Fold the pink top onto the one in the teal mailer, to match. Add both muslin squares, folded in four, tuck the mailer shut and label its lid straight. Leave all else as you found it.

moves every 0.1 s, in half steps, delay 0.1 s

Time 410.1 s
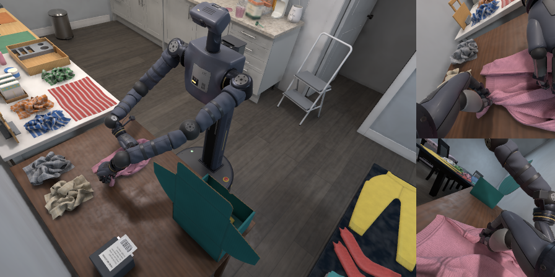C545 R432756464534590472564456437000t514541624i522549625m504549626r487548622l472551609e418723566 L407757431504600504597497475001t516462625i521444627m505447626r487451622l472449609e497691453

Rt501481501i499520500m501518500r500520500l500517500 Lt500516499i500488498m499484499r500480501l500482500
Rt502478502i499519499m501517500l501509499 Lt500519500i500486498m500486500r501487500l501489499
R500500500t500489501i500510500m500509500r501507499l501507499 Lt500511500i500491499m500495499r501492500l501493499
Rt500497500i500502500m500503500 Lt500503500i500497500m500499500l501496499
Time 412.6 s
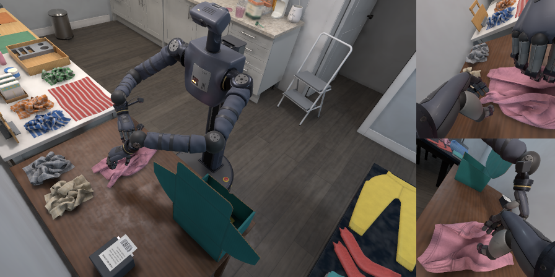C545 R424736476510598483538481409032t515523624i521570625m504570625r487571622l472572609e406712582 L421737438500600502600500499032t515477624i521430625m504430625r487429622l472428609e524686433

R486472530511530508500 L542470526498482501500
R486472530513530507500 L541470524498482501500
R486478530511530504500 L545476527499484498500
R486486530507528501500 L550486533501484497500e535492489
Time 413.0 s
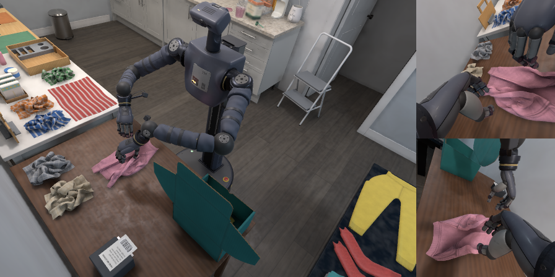C545 R421730483502599490517490402032t515523624i521570625m504570625r487571622l472572609e404708587 L430731443499600500599501512032t515477624i521430625m504430625r487429622l472428609e533683429

R484492530506528499500 L554492536502484499500e536494491
R483492529506528499500 L554490536500482500500
R485490528506528499500 L554490536500482500500
R485490528506528499500 L556492535502484499500
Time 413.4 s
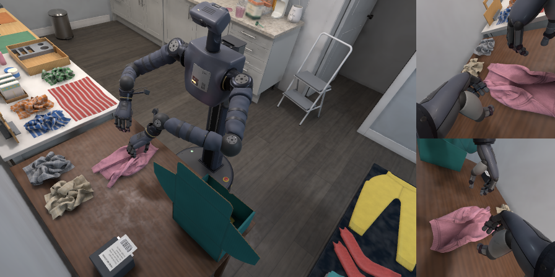C545 R417728490500600495493495400032t515523624i521570625m504570625r487571622l472572609e403707592 L443727451500600500596500526032t515477624i521430625m504430625r487429622l472428609e542683427

R485492528507528501500 L556492535501484497500
R485492528507528501500 L554492536499484498500
R490494521504520500500 L538494526500488500500
hold
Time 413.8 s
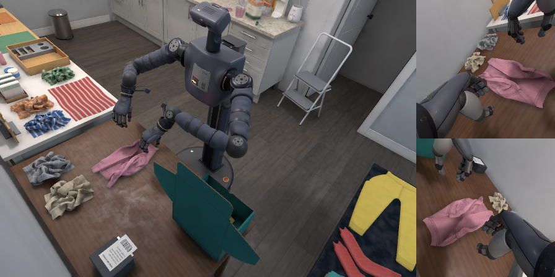C545 R414726497500600500472499404032t515523624i521570625m504570625r487571622l472572609e403706594 L454726459500600500593500538032t515477624i521430625m504430625r487429622l472428609e547684426

hold
R499500498500500500500
R500500500 L500500500
R504500503 L504500503 B501500500
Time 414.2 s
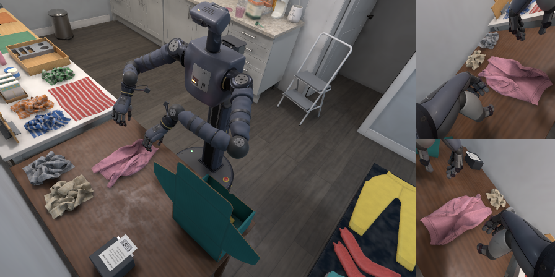C545 R413726497500600500470500404032t515523624i521570625m504570625r487571622l472572609e403706594 L455726459500600500592500539032t515477624i521430625m504430625r487429622l472428609e547684426

R505500506 L505500506 B503500500
R508500507 L506500508 B505500500
R509500509 L509500509 B507500500
R511500512 L513500513e502494499 B510500500
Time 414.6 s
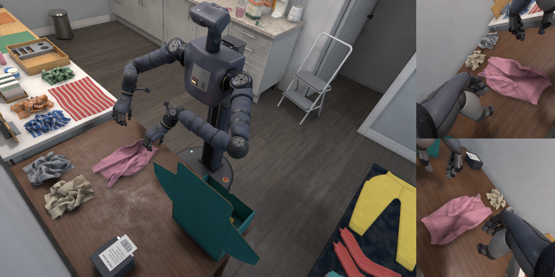C545 R414726497500600500470500404032t515523624i521570625m504570625r487571622l472572609e402706594 L455726460500600500592500538032t515477624i521430625m504430625r487429622l472428609e547684426

R515500517 L515500517 B512500500
R518500518 L518500518 B513500500
R519500520 L519502520 B514500500
R520500521 L520500521 B515500500
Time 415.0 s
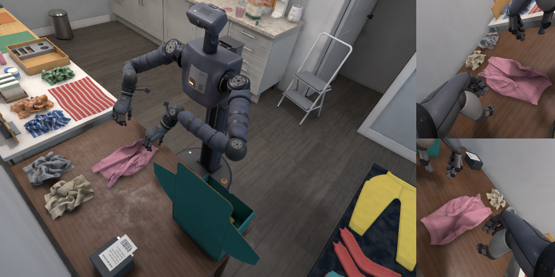C545 R414726497500600500471500404032t515523624i521570625m504570625r487571622l472572609e398705593 L455726459500600500592500539032t515477624i521430625m504430625r487429622l472428609e544684421

R520500521 L521500523 B515500500
R520500521 L520500521 B515500500
R520500521 L520500521 B515500500
R519500520 L519500520 B514500500
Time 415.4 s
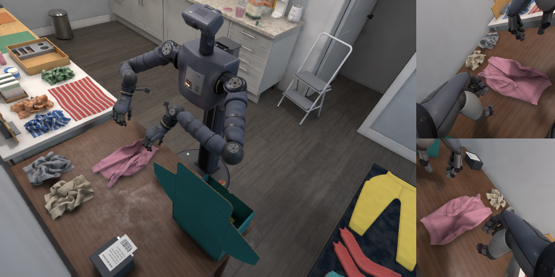C545 R413726497500600500470500404032t515523624i521570625m504570625r487571622l472572609e394705592 L455726459500600500592500539032t515477624i521430625m504430625r487429622l472428609e540685416

R518500518 L518500518 B513500500
R515500517 L514500515 B511500500
R513500513 L512500514 B509500500
R510500511 L510500511 B507500500
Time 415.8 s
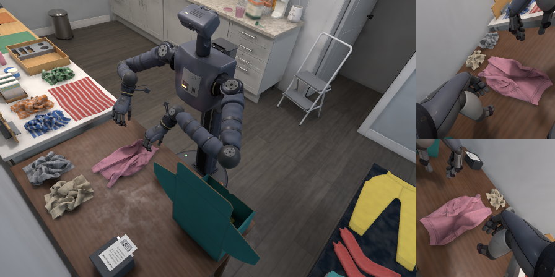C545 R413726497500600500470500404032t515523624i521570625m504570625r487571622l472572609e392705591 L455726459500600500592500539032t515477624i521430625m504430625r487429622l472428609e537686413

R506500508 L508500507 B505500500
hold
hold
L501498502
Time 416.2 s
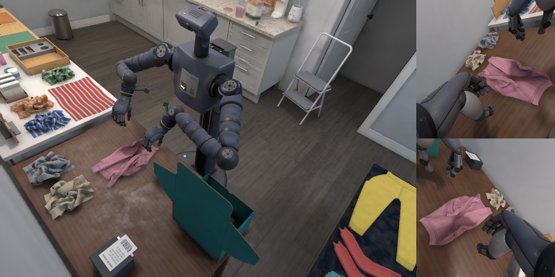C545 R413726497500600500471500404032t515523624i521570625m504570625r487571622l472572609e391704591 L455726459500600500592500538032t515477624i521430625m504430625r487429622l472428609e536686412

hold
hold
R516520501499490498500t500498500i500501500m500502500r500502500l500502500 L499520516502510499500t500503500i500497500m500497500r500497499l500497500
R533538503501480497500t500492500i500507500m500508500r500508500l500508500 L499540534503520501500t500507500i500493500m500493500r500493499l500492500
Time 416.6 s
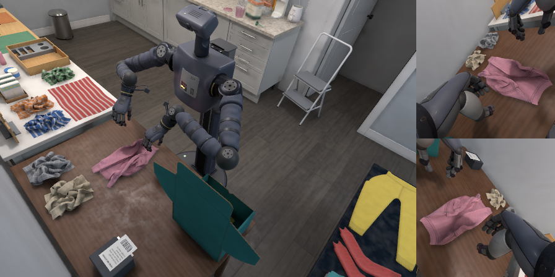C545 R413726497500600500471500404032t515523624i521570625m504570625r487571622l472572609e391705592 L455726460500600500593500538032t515477624i521430625m504430625r487429622l472428609e536687412

R541546506501476497500 L499546543503524501500r500493500
R540546504498476496500r500505500 L499546543503524501500
R540546504498476496500t500498500i500502500 L498546541503524501500
R540544504500476496500 L499546538504524503500
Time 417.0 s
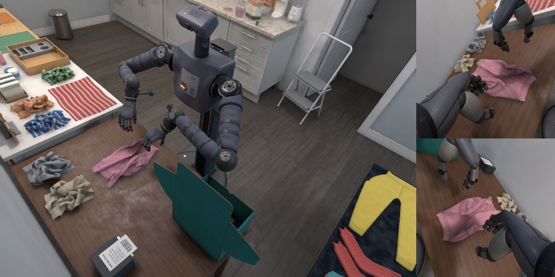C545 R422736498502600500489500401046t515516624i521577625m504578625r487578622l472580609e394708595 L455736469500600503598499521045t515483624i521423625m504423625r487422622l472420609e536693415

R540544504500476496500 L500546540505524502500
R538544503500476496500 L499546538504522500500
R525540501499482498500 L497540526501518502500e494512505
R513536500500488500500 L498536514500512500500e497508504
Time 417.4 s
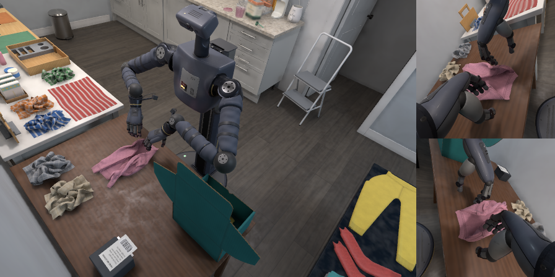C545 R431746498505600501507500400047t515516624i521577625m504578625r487578622l472580609e397710596 L454746477500600505600500504046t515484624i521423625m504423625r487422622l472420609e535698416

R508534498500490500500 L497532508500510500500
R508534498500492500500 L498534505500508500500
R504534500 L499532503
R502530499 L501530502500502500500
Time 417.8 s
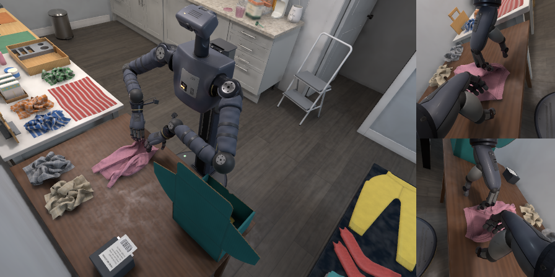C545 R432754498505600501513500401047t515516624i521577625m504578625r487578622l472580609e398712597 L454754479500600505600500497046t515484624i521423625m504423625r487422622l472420609e535700418

R500528500 L501530502
R500528500 L500528500
R500518500 L500516500
Lm500499500
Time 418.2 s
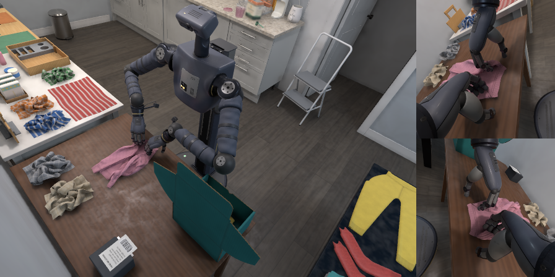C545 R432759498505600501513500401047t515516624i521577625m504577625r487578622l472580609e400714597 L454759479500600505600500496046t515484624i521423625m504423625r487422622l472420609e536703419

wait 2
L500504500
hold
R500504500 L500506500m500498501
R500506500m499501501
L500508500m501497502
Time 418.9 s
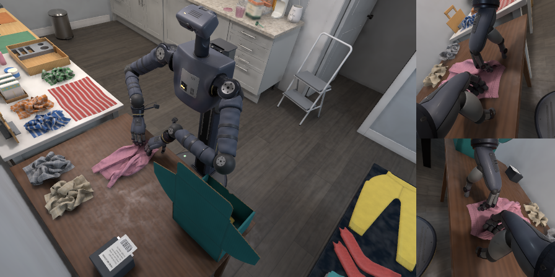C545 R433760498505600500513499401047t515516624i521577625m504577625r487578621l472580609e400714597 L454760479500600505600501496045t515484624i521423625m504424624r487422622l472420609e536703419

Rr500501500
R498506501m500502501
Rm500503501 Lm500496502
Lm500495502
hold
Lm500494502
Rt500505500i500496500m500498501r500497501l500496500 Lt500496500i500503500m500501502r500505500l500504500
Ri500495500m500496501r500495500l500495500 Li500504500m500503501l500505500
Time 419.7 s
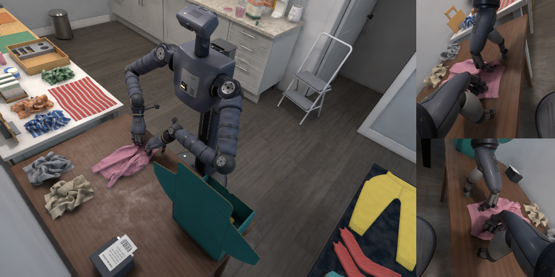C545 R433760498505600500513499401045t515516624i521577625m504576625r487577621l472579609e400714597 L454760479499600504600501496044t515483624i521423625m504424625r487423622l472421609e536703419

Rt500505500i500495500m500496500r500495500l500495500 L500508500t500496501m500504501r500505500l500505500
Rt500504500i500495500m500495500r500495500l500495500 Lt500496500i500504500m500504500r500506500l500505500
Rt500504500i500495500m500495500r500495500l500495500 Lt500496500i500504500m500504500r500506500l500505500
Rt500504500i500495500r500495500l500495500 Lt500496500m500504501r500506500l500505500
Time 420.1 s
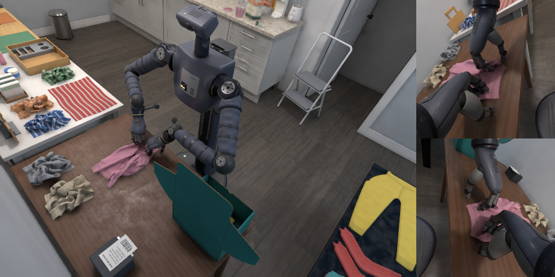C545 R433760498505600500513499401034t515522624i521570626m504571625r487572622l472572609e400714597 L453760479499600505600501496035t515478624i521429625m504428624r487430622l472428609e536703419

Rt500504500i500494500m500496501r500495500l500495500 Lt500496500i500504500r500506500l500505500
Rt500504500i500494500m500496501r500495500l500495500 L504506498t500496500m500503501r500506500l500505500
Rt500505500i500494500m500495500r500495500l500495500 Lt500496500i500504500m500498500r500506500l500505500
Rt500505500i500494500m500495500r500495500l500495500 Lt500496500i500504500m500498500r500506500l500505500
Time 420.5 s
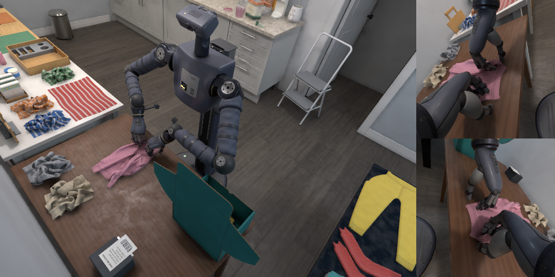C545 R433760498505600499514499401025t515526625i521564626m504569625r487568622l472567609e400714597 L453760479499600505600501496028t515474624i521432625m504430625r487436622l472433609e536703419

Rt500505500i500494500m500495500r500494500l500495500 Lt500496500r500506500l500505500
R497506504502500499500t500505500i500494500m500495500r500494500l500494500 Lt500496500i500504500m500498501r500506499l500505500
Rt500505500i500494500m500495500r500494500l500494500 Lt500496500i500504500r500506499l500505500
R497508504t499505500i500493500m500495500r500494500l501494500 Lt499496500i500504500r500506500l501505500
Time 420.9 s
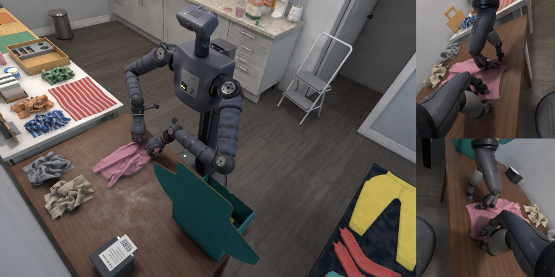C545 R433760497505600499514499401012t516533625i521556626m504564625r487561622l472559609e400714597 L453760479499600505600501496021t516469624i521437625m505428624r487445621l472440609e536703419

Rt499505500i500493499m500495500r500494499l501494500 Lt499496500i500504500r500505500l501505500
Rt500505500i500493498m500499500r500493499l500494500 Lt500496500i500504500r500505500l500505500
R497506504t500506500m500501500r500494499l500494500 Lt500496500i500505500r500505500l500505500
Rt500507499i500496499r500495500l500495500 Lt500496500i500505500l500505500
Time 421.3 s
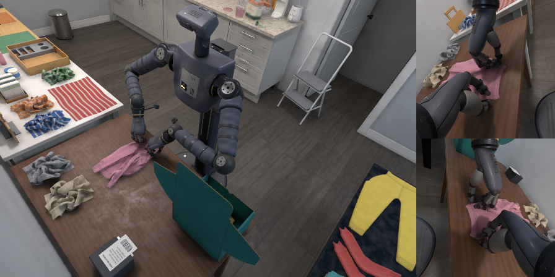C545 R433760497505600499514499401005t515537625i521551626m504562625r487554622l472552610e400714597 L453760479499600505600501496014t515464624i521441626m505428624r487451622l472446609e536703419

Rt500509499r500495500 Lt500496500i500506500l500505500
Rt501512496i499495498m500498500r501498500l500503500 Lt500496500i500507499
R499508503t503528488i498486494m500493498r501498500l500503500 Lt500495500i500508499
Rt506541477i497477489m501489496 Lt500495500i500503499
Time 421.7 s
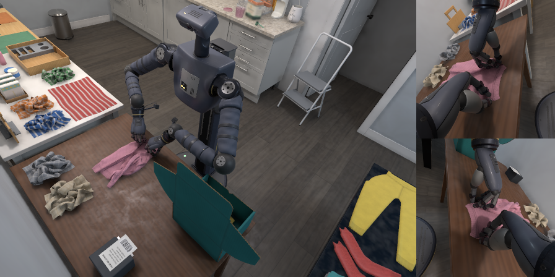C545 R433760497505600499514499401003t514539625i521552626m504562625r487551622l472551609e400714597 L453760479499600505600501496008t515460624i521444626m505428624r487453622l472451609e536703419

Rt507543474i497473487m501489496 Lt500495500i500502499
L502508499t500495500
L502510499t501493497i499508498m499500501r500490500l500491500
Ri496473486m500491496r500499500l500499500 Lt503477489i498518494m500506499r500491500
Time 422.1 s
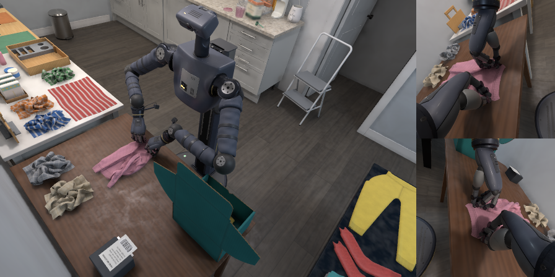C545 R433760497505600499514499401000t513544624i522553626m505558624r488550622l472552610e400714597 L453760479499600505600501496002t515454625i521445626m505429624r487451622l472450609e536703419

Lt505463478i497526488m500511497r500494500l500493500
L504512498t507462476i498529486m500511497l500498500
L504510498t509466479
R499508503 L504508498t508474483i497522489
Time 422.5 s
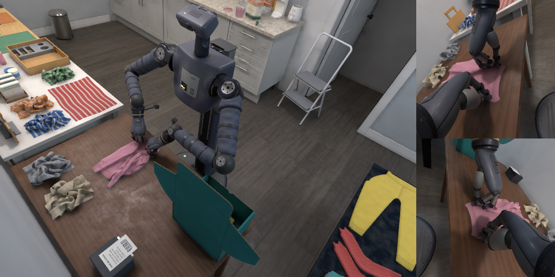C545 R433760497505600499514499401000t513544624i522553626m504558624r488550622l472551610e400714597 L453760479499600505600501496000t511441619i521452625m504434623r487445622l472443609e536703419

hold
R498506501 L501510497t509475483
R499500498500500500500 L499500498500500500500
Li497520489
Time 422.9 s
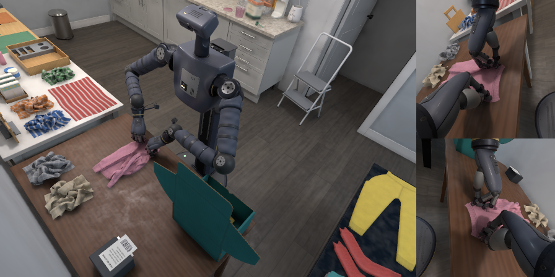C545 R433760497504600499514498401000t513544624i522553626m504558624r488550622l472551610e400714597 L453760479499600505600501496000t511440618i521454624m504434623r487445622l472443609e536703419

Ll500501500
L500502500
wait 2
R497498499 L498496496
R494488496502500499500 L495488494
